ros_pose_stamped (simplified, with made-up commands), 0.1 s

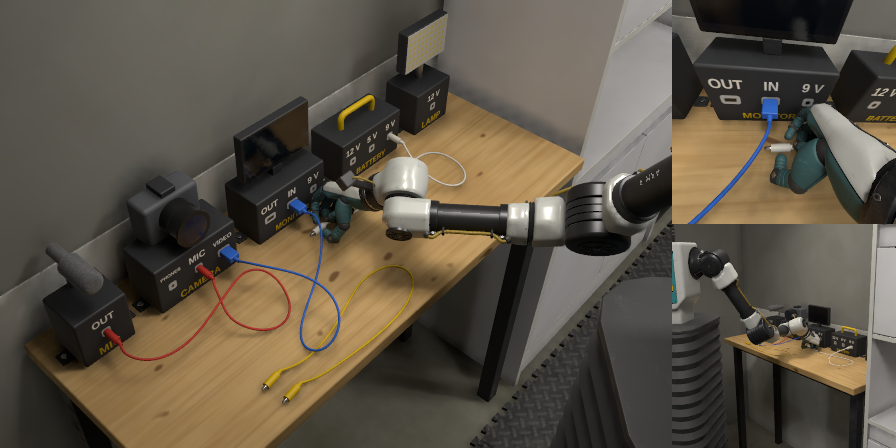R 524 -487 -3, 43 23 -87, 49 -87 1, 13, tips 18 27 106, 17 67 108, 6 43 74, -10 40 66, -22 39 59. Base. Camera 450 555 1018, 3 -72 -69, -100 -5 1
pose: {position: {x: 0.5239, y: -0.4871, z: -0.0031}, orientation: {x: -0.935, y: -0.247, z: -0.246, w: 0.058}}
gripper: {position: 0.0131}
thumb: {thumb_x: 0.0176, thumb_y: 0.0271, thumb_z: 0.1062}
index: {index_x: 0.0172, index_y: 0.0670, index_z: 0.1079}
middle: {middle_x: 0.0065, middle_y: 0.0433, middle_z: 0.0742}
ring: {ring_x: -0.0097, ring_y: 0.0401, ring_z: 0.0659}
little: {little_x: -0.0215, little_y: 0.0394, little_z: 0.0592}
base: {forward: 0.0000, left: 0.0000, turn_left: 0.000}

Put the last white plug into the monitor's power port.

pose: {position: {x: 0.5240, y: -0.4871, z: -0.0046}, orientation: {x: -0.936, y: -0.247, z: -0.245, w: 0.059}}
gripper: {position: 0.0117}
thumb: {thumb_x: 0.0174, thumb_y: 0.0295, thumb_z: 0.1063}
index: {index_x: 0.0177, index_y: 0.0646, index_z: 0.1079}
middle: {middle_x: 0.0065, middle_y: 0.0433, middle_z: 0.0744}
ring: {ring_x: -0.0097, ring_y: 0.0401, ring_z: 0.0660}
little: {little_x: -0.0212, little_y: 0.0393, little_z: 0.0586}
